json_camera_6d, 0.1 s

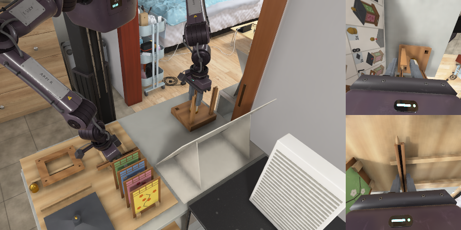R -208 167 975, 24 57 78, -58 -56 59, 15. L 90 -62 1046, -6 74 67, -57 -57 59, 36. Base. Camera 814, 4 -74 -67
{"right": {"position": [-0.208, 0.167, 0.975], "rotation": [-0.780, 0.596, -0.192, -0.577, -0.564, 0.591], "gripper": 0.015}, "left": {"position": [0.090, -0.062, 1.046], "rotation": [-0.818, 0.350, -0.457, -0.573, -0.571, 0.588], "gripper": 0.036}, "base": [0.000, 0.000, 0.000]}

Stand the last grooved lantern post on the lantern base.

{"right": {"position": [-0.208, 0.165, 0.973], "rotation": [-0.782, 0.593, -0.189, -0.573, -0.566, 0.593], "gripper": 0.000}, "left": {"position": [0.090, -0.065, 1.045], "rotation": [-0.818, 0.349, -0.457, -0.573, -0.571, 0.588], "gripper": 0.036}, "base": [0.000, 0.000, 0.000]}
